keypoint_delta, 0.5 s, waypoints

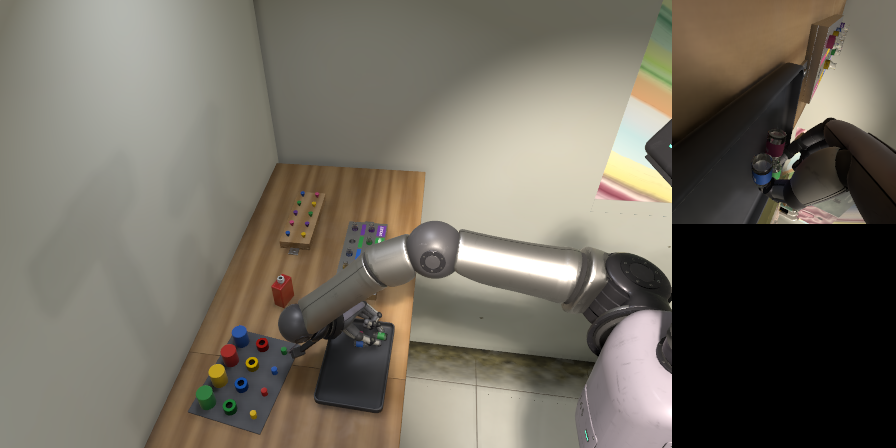R 34 874 646, 74 64 -21, 28 0 96, 10, tips 12 24 105, 13 55 105, 5 37 62, -8 34 55. Base. Camera 889, -4 66 75, 100 6 0

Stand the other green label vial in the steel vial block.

R500500500502500507498500494t500505500i500496500m500500500r500500500
